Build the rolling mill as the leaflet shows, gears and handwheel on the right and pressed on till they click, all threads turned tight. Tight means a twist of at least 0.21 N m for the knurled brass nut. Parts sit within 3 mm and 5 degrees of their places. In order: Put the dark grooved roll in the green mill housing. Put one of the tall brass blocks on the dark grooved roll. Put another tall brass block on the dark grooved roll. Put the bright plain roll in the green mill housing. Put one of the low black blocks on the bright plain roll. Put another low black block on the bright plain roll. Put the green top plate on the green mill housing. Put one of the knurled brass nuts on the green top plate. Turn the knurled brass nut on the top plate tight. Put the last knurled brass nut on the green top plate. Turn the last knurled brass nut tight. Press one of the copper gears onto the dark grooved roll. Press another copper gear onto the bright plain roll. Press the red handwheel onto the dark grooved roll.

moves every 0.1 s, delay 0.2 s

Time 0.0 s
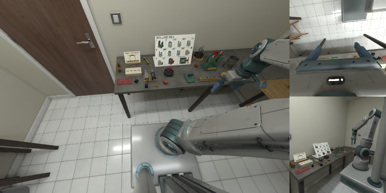C558 R607612331500600499400500493110e561523262

hold
B497500494
B489500479
B480501459
R501499497 B473501444
B471502441
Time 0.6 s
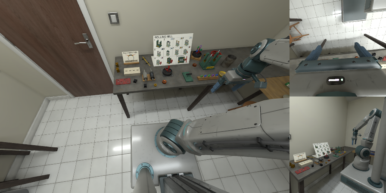C558 R607612330500600499400500492110e561523263

R500500500 B474501449
B481501464
B492500484
B503500490
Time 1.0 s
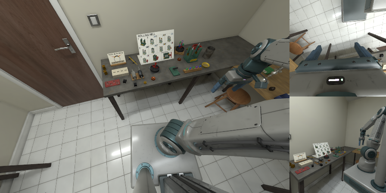C558 R607612330500600500400500493110e561523264

R499500502 B514500482
B522500464
B530499448
B536498436
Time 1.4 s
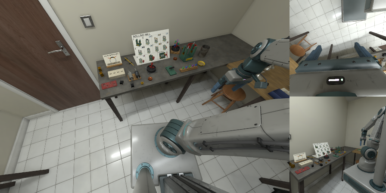C558 R607612330500600500400500493110e561523262

R501501500 B540497428
B543497425
B544497424
B543497426
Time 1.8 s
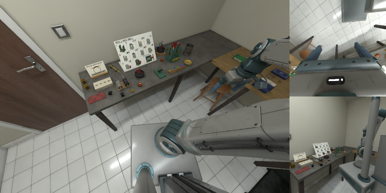C558 R607612330500600500400500493110e561523262

B540497430
B536498439
B529498451
B521499465
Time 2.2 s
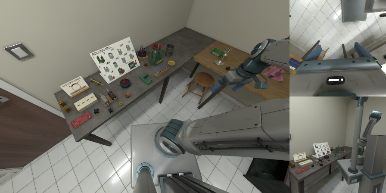C558 R607612330500600499400500493110e561523261

R500499499 B512499479
R499499500 B506499496
B505499509
B511500522
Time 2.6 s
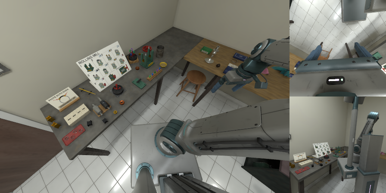C558 R607612330500600499400500493110e561523262

B518500535
B526501547
R499500502 B531501557
R499500501 B536502567
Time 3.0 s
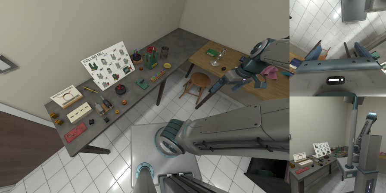C558 R607612331500600500400500493110e561523261

B540502574
B544503580
R499500501 B545503583
B546504585
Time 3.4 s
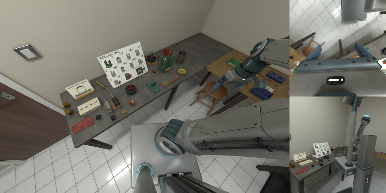C558 R607612331500600500400500493110e561523262

B545504584
B544504580
B541503574
B538503567
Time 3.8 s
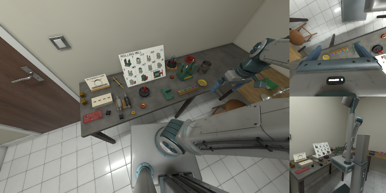C558 R607612331500600499400500493110e561523259

B533503559
B528502549
B521502535
R501500498 B515501523
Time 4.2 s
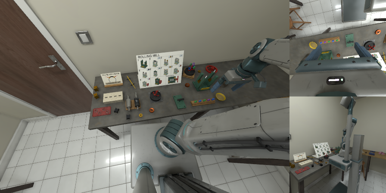C558 R607612331500600499400500493110e561523262

B508501512
hold
hold
hold
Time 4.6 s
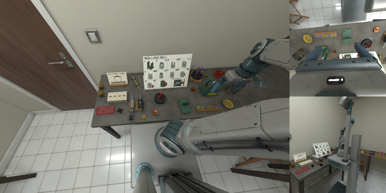C558 R607612330500600499400500493110e561523262

hold
R499500501500500500460 B500500500
R495502500500500500460
R488506501500500500463
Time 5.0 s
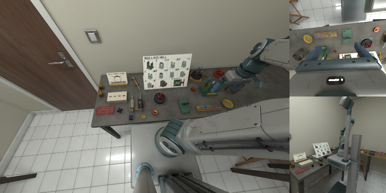C558 R607612331500600499400500493099e561523262

R477511503
R467515505
R456519506
R448523507
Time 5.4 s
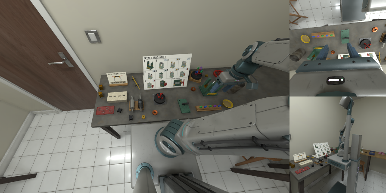C558 R598616332500600499400500493062e557522263

R444525507
R444525507
R444525507e494498508
R443526507
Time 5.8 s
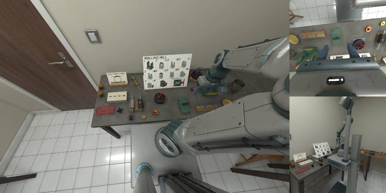C558 R576626335500600499400500493062e551520265

R443526508501499501500
R443526508
R443525507
R443525507
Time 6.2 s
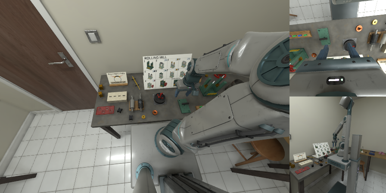C558 R555636337500600499400500492062e547519271

R443525508
R443526508
R443525508
R443525508
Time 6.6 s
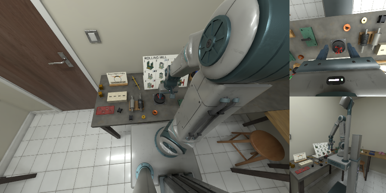C558 R529648341501600500400501492062e527520287

R442525508
R443525508
R447526507
R453527507e460520518
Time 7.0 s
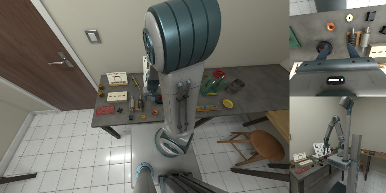C558 R508658343501600500400501492062e512524295

R462526506
R473522505
R485516503
R494511501
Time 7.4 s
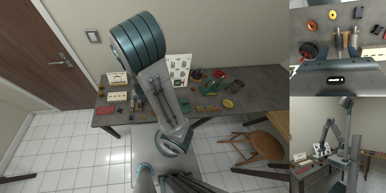C558 R491669346501600500400501492062e495532303

hold
hold
R500500501
hold
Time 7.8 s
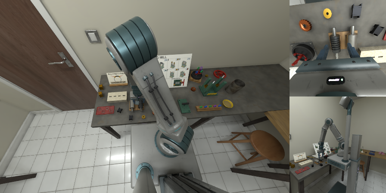C558 R488673346501600500400501492062e491535306

hold
hold
R502503502
R503507504
R505512508
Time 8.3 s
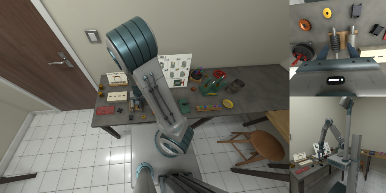C558 R488673346500600500400500492062e491535307

R505516509
R505518508
R503519506
R502519503500500501500
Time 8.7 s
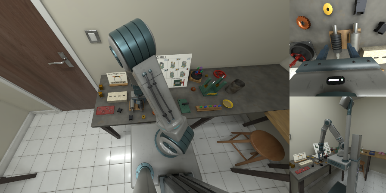C558 R490679349500600500400500492062e491540315

R500520501
R500516500
R500511500
hold
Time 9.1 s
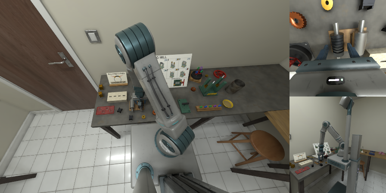C558 R491686351500600500400500492062e491544322

hold
R500500500
R500500500500500500460
R500500500500500500460
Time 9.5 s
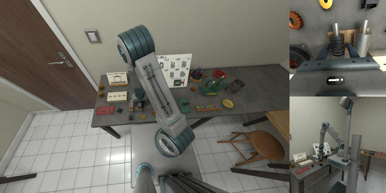C558 R491689351500600500400500492062e492545325

R500500500500500500460
R500500500500500500490
R500500500500500500490
R500500500500500500490
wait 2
R500497500
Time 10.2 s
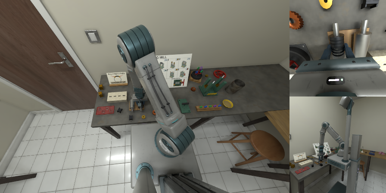C558 R491689351500600500400500492042e492546325

R501492500
R504482500500502500500
R509473501500503500500
R517461503500506500500
R525455506500509500500
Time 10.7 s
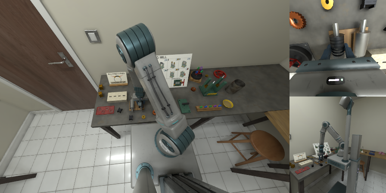C558 R493684351500600500400500494042e493542320

R533452508500513500500e517476468
R539453509500515500500e520479471
R543456510500516500500e526481476
R548461511501516500500
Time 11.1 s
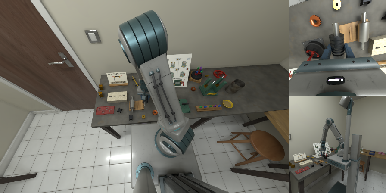C558 R505665354500600499401500511042e500531307

R553469512501516499500
R556477513500516499500
R560485514500516500500
R563489515500517500500
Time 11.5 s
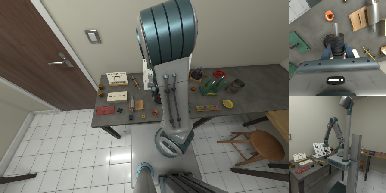C558 R523654357500600500405500531042e508527303

R564491515500517500500
R564490515500516499500e511509526
R563490514500516499500e511511528
R563490514500516499500e515513529
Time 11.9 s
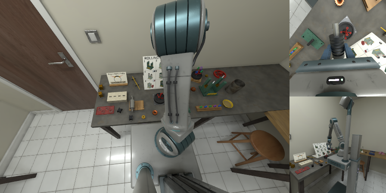C558 R552650364499600499416500555042e516529312

R563491514501516500500
R563491514501516500500
R563490513500516499500
R563490514500516499500
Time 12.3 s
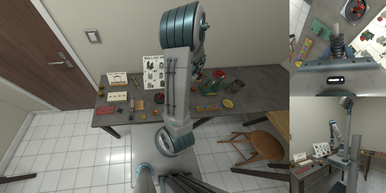C558 R578647370499600500431499573042e524534325

R563490514500516499500
R563490513500516500500e531525528
R562490513501516500500
R562490514501516499500
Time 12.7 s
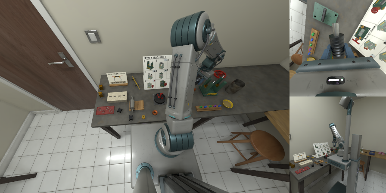C558 R601644375499600499448500585042e533541334

R562490514500516499500
R562490513500516499500
R559492513501515499500
R555494512501514499500
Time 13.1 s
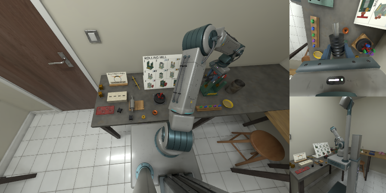C558 R631641381499600499472501596042e554556345

R544498510501511499500
R532502508501508500500
R517503505501505500500e516518503
R508503502500502499500e506511504
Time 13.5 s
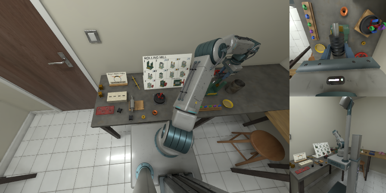C558 R650642385499600500488500599042e571568347

Re500504503
hold
hold
R499497500
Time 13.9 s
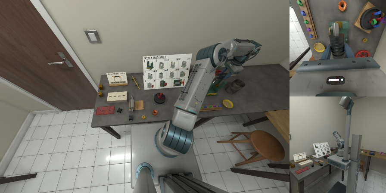C558 R652644386500600500490500600042e572571349

R499497500
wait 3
R499496499
R499495499
hold
hold
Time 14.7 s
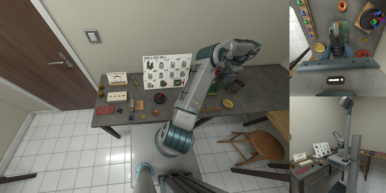C558 R652644386500600500490500599042e572571349

hold
R500498501
R500499503500501500500
R500502505
R500506506500501499500
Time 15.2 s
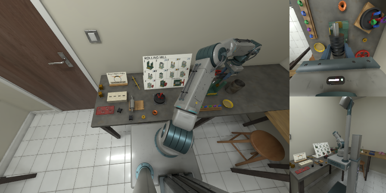C558 R652644386500600500490500600042e573572349

R500514504
R499521502
R500528500
R499531499
